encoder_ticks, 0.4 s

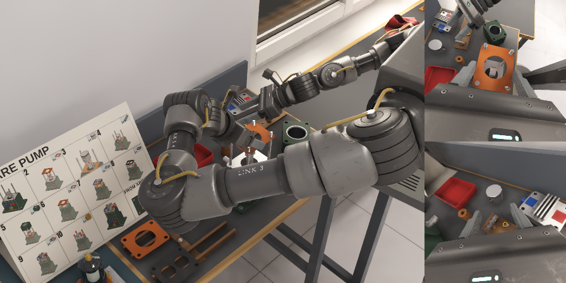R joints 36 36 -71 94 -3 -29 -123, 602 -136 78, 71 44 -55, 53 -85 0, 64. L joints 60 35 -68 107 -63 3 -127, 454 61 205, -11 -70 -71, -99 16 0, 81. Torso joints 851. Camera -101 934 1128, 45 -59 -67, -79 -61 0
2461,2462,1237,3117,2015,1714,649,64,2726,2448,1278,3261,1328,2086,606,81,851

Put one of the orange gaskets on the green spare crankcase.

2461,2462,1237,3117,2015,1714,649,64,2682,2440,1257,3214,1363,2068,542,77,851
